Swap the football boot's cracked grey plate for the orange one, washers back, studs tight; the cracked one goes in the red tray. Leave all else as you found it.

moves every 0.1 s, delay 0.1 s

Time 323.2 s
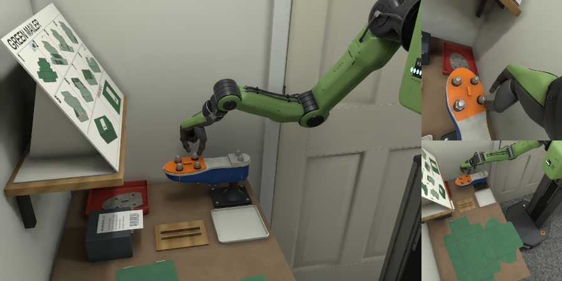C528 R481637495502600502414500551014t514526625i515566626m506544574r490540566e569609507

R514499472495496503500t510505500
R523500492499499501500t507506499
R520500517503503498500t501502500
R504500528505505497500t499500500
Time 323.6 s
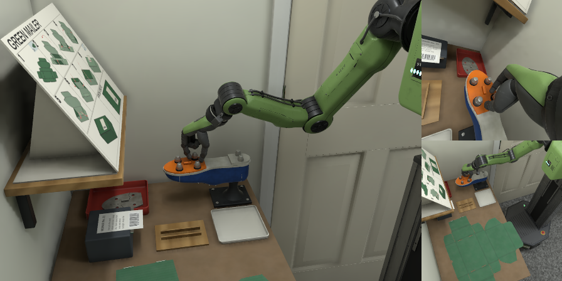C528 R484637486499600498411500546012t516528624i515566626m506544574r490540566e573612504

R487503528505505496500
R478502510501501499500i499495499
R480499485497497502500i500499499
R496499471495496503500
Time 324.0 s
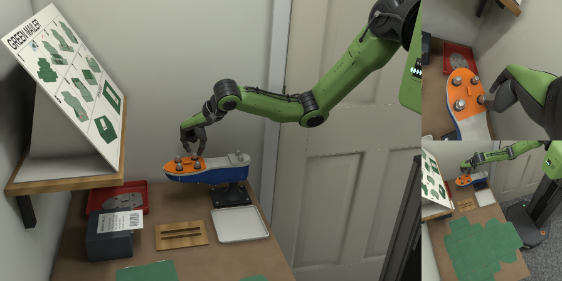C528 R481638495502600502414500550013t513527625i515566626m506544574r490540566e569609507

R514499473495497503500t511504500
R523501492499499501500t508505499
R520500516503503498500t501501500
R504500527505505497500
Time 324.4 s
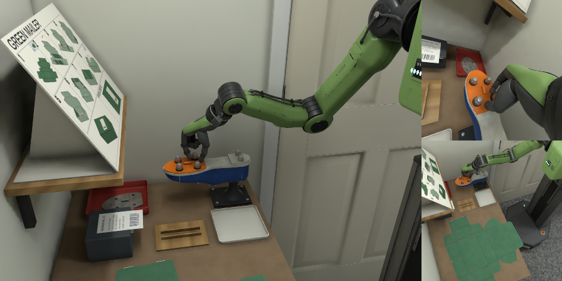C528 R484637486499600497412500547012t516528624i516565625m506544575r490540566e573612504

R487502529505504496500i497497500
R478502512501501499500i498495500
R480499486497498502500i500499500
R496499471495496503500
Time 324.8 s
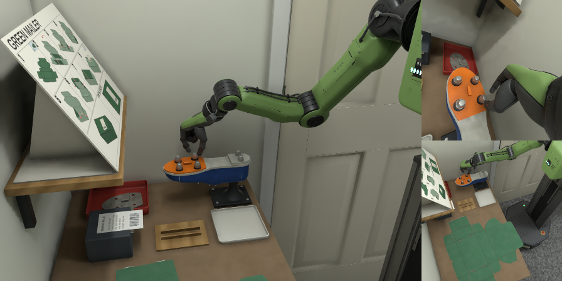C528 R481638495502600502414500550013t514526625i515566626m506544574r490540566e569609507

R514499472495496503500t510505500
R523500491499499501500t508506500
R520500515503503498500t501502500
R504500528505505497500t499500500i499500500
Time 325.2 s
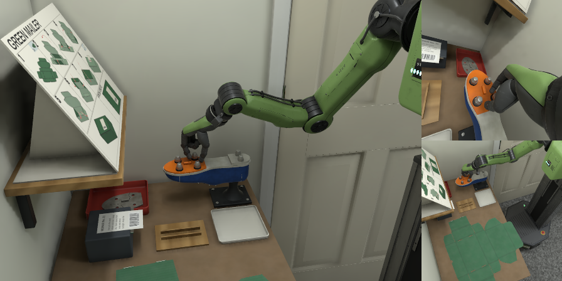C528 R484637486499600497412500547012t516528624i516566625m506544574r490540566e573612504

R487503529505504496500
R478502511501501499500i499495499
R480499486497498502500i500498500
R495499471495496503500i500499500
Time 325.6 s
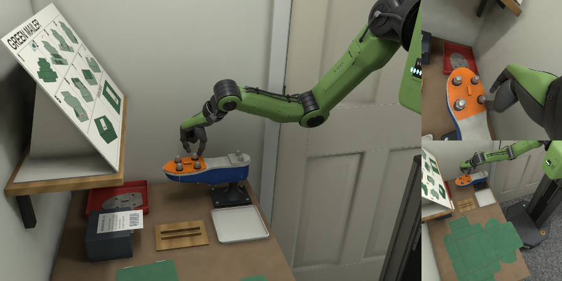C528 R481638495502600502414500550013t513527625i515566625m506544574r490540566e569609507

R514499472495496503500t511504500
R522500490499499501500t509506500
R516500514503503499500t502502500
R507500522504504498500t499500500
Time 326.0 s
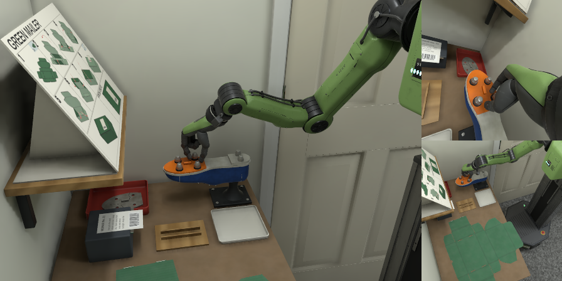C528 R484638486499600497411500546012t516528624i515565626m506544574r490540566e573612504

R505502517
hold
hold
Ri500498499
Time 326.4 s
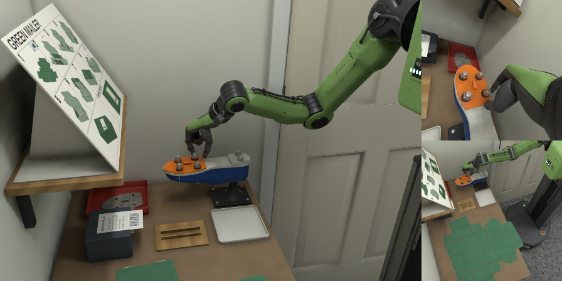C528 R486638492500600501413500549012t515528624i515567626m506544574r490540566e573611508

hold
hold
R499499499
R499499499
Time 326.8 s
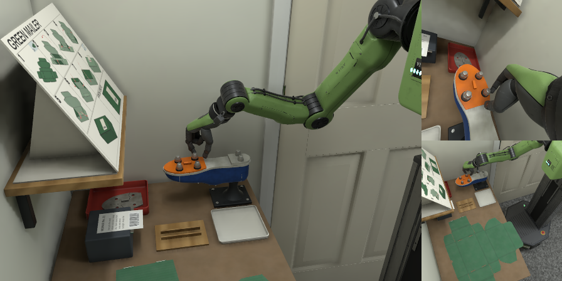C528 R486638492501600501413500550012t515528624i515566625m506544574r490540566e573611508

hold
Ri500499500
hold
R498500500
R488500507501501499500
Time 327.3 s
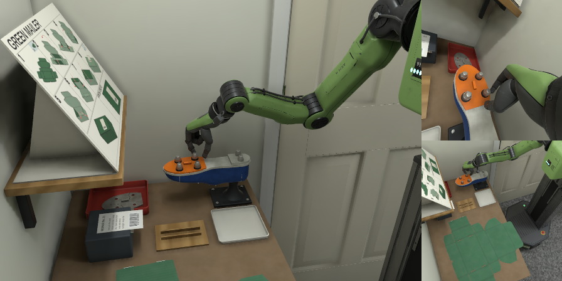C528 R486638492501600501413500550012t515528624i515566625m506544574r490540566e573611508

R479500512502501499500
R480500497499499500500
R488500477495496503500i500501500
R506500472495496504500t507506499
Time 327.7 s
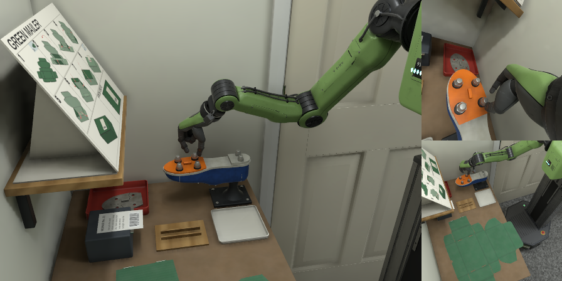C528 R480638494502600502413501550017t509523625i515565625m506544574r490540566e568609505

R521501480497497502500t510509499
R523501504501501499500t503503500
R514500524505505497500t500500501
R495501529505505496500t499499500i499499500
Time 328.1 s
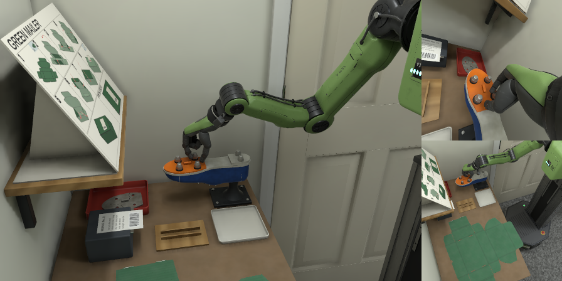C528 R485637487498600498412500547011t516529624i516567625m506544574r490540566e573612505

R480504521i499495500
R477500497499499501500t499500500
R487499475495496503500
R505498471495496504500t507503500
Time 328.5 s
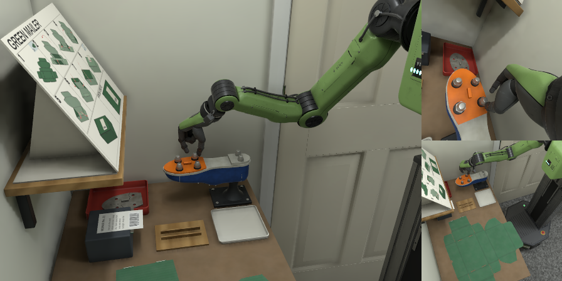C528 R480638494502600502413501550015t509525624i515566626m506544574r490540566e568609506

R520499480497497503500t513507500
R523501503501501499500t504503500
R514501524505505497500t500501500
R495501529505505496500
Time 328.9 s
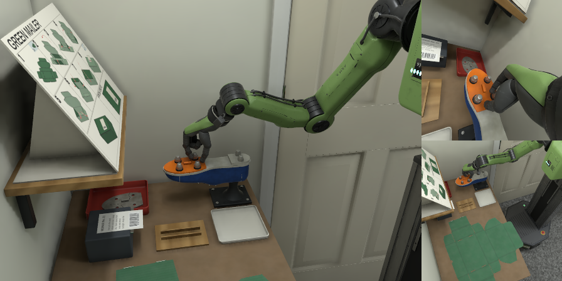C528 R485637487498600498412499547012t516528624i516566626m506544574r490540566e573612505

R482504522i499496499
R477500498499499501500i499498499
R486499476495496503500
R505498471495496503500
